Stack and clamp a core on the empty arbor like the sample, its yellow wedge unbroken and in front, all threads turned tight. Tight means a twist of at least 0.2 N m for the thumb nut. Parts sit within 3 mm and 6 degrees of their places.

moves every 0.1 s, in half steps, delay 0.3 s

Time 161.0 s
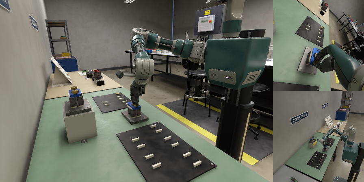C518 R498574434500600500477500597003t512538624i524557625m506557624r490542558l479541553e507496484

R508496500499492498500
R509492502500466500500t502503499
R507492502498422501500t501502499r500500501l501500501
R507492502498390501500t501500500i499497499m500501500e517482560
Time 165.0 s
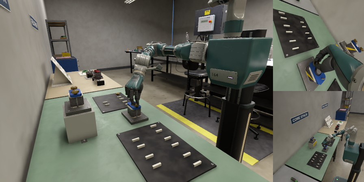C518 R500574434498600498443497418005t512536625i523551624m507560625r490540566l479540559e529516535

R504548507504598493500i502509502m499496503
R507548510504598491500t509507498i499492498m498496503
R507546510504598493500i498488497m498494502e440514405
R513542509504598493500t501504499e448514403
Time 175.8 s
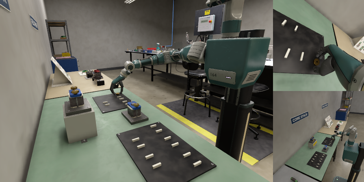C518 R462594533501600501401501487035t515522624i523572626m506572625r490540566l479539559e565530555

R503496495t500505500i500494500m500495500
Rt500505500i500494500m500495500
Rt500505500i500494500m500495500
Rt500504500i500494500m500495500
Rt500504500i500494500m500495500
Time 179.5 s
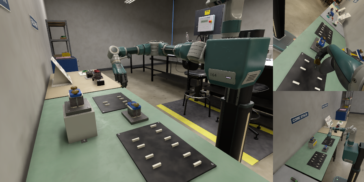C518 R479566484500600500553500415018t515530624i524562625m506564625r490543556l478542551e533512538

R526500430499434498500e449480436
R526500430500434500500e452484434
R527502432500434500500e456484431
R525502435500436500500e460486430
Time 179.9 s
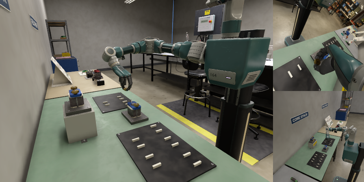C518 R484566469501600500586500450018t515530624i524562625m506564625r490543556l478542551e522506525

R524500439499442498500e465488433
R519498451499454498500
R516500467500468500500
R510500483498484501500
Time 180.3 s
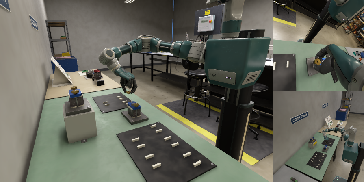C518 R489567455500600501600500494018t515530624i524562625m506564625r490543556l478542551e514503511

hold
R502498499500500500500
hold
R502500499
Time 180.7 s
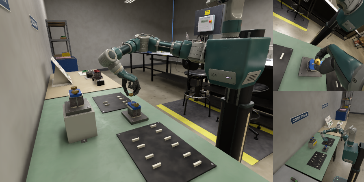C518 R492567449501600500599499514018t514530624i524562625m506564625r490543556l478542551e512503506

R501514502501500502500
R501528504501500504500
R503526503
R506514498
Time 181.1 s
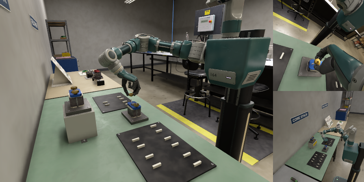C518 R492567450501600500599499514018t514530624i524562625m506564625r490543556l478542551e512503506

R505508496
R503510497
R502508499
hold
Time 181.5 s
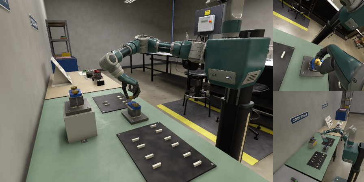C518 R492572450500600501599500514018t515530624i524562625m506564625r490543556l478542551e511505506

hold
R502492499
R502478499e502488499
R504468499
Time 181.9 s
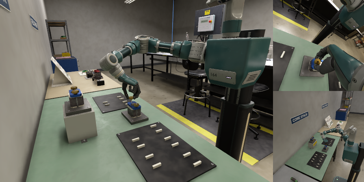C518 R492572450499600501599501514018t515530624i524562625m506564625r490543556l478542551e511505506

R505466496
R504478499
R502490499
hold
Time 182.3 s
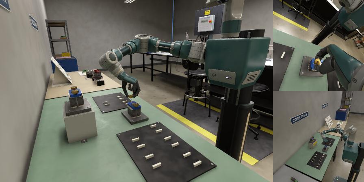C518 R492568450499600501599500514018t515530624i524562625m506564625r490543556l478542551e512503507

hold
R502516499
R502532499498500499500
R502530499
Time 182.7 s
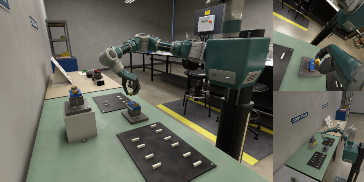C518 R491566450499600501599500514018t514530624i524562625m506564625r490543556l478542551e512502507

R503516497
R508506498
R508504498
R506504498
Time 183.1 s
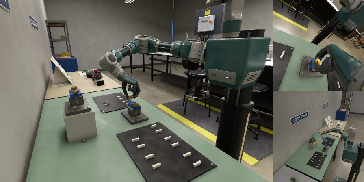C518 R491572450500600500599500514018t514530624i524562625m506564625r490543556l478542551e511505506

R503504497
R503504497
R503504497t502514496m501494498
R503504497
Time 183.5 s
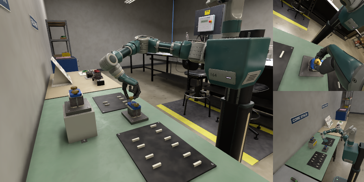C518 R492572450500600500599500514018t514529624i524562625m506564625r490543556l478542551e511505506

R504504499
hold
hold
hold
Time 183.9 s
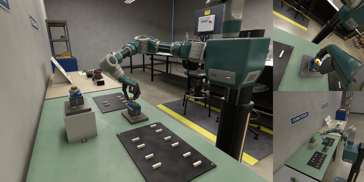C518 R492574449500600500599500514019t515529624i524562625m507564625r490543556l478542551e511506506

hold
R502508501
R504516501501508502500e501502502
R504514499501546502500e511504526
R506504498500590500500e526508557
R506502498500614500500
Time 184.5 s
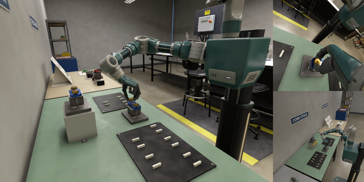C518 R492576450500600500599500512019t515529624i524562625m507564625r490543556l478542551e511506506

R504504499500620500500
R503504497500620500500e560518589
R503504497500620500500
R503504497498616501500
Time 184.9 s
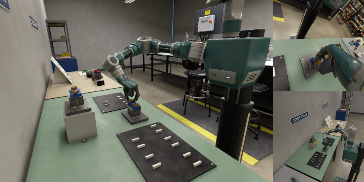C518 R492576449499600501584501445018t515529624i524561625m507564625r490543556l478542551e518508521

R503502497498612501500
R503502495498602501500
R501502496498590501500
R501502496500584500500
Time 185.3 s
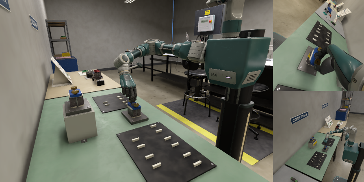C518 R492576449500600501517501402018t515529624i524561625m507564625r490543556l478542551e531512537

R501502496500582500500
R501502496501580502500
R501504498501580502500
R501502498501584502500e487504491
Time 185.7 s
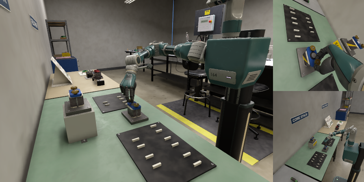C518 R492576449501600500458501409018t514529624i524561625m507563625r490543556l478542551e538515542

R501502498500590500500t504515495
R499504498500596500500
R499502498502604501500e431486440
R499502498502612501500
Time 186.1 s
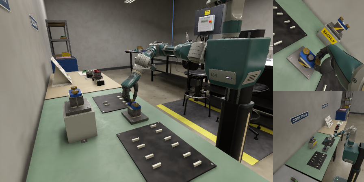C518 R492576449500600500415500448018t514529624i524561625m507564625r490543556l478542551e536516541

R499502498502618501500
R499502498502620501500e423486395
R500502500502620501500
R500502500502620501500e450476402
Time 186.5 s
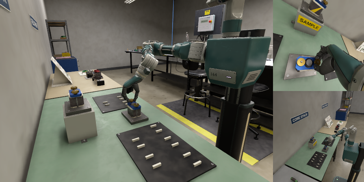C518 R491576449501600499402501522019t515529624i524561625m507564625r490543556l478542551e521513525

R500502500502620499500e462458409
R501502502502606501500t508514497e476454428
R502502501502566501500
hold
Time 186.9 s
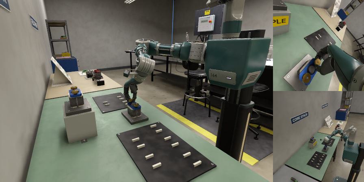C518 R491576449500600499450501587018t511530623i524561625m507565625r490543556l478542551e511507506

hold
hold
R502502499500502500500t503510498i499496499m500496499
Rt500502500i500499500m500499500
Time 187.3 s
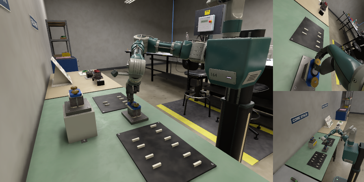C518 R491576449500600500477500597018t515529624i524561625m507564625r490543556l478542551e509505501

R500500500t500499500i500501500m500501500
R500498500t500498500i500501500m500502500
R502494499t500498500i500502500m500502500e502490499
R502486499t500498500i500503500m500503500e503480497
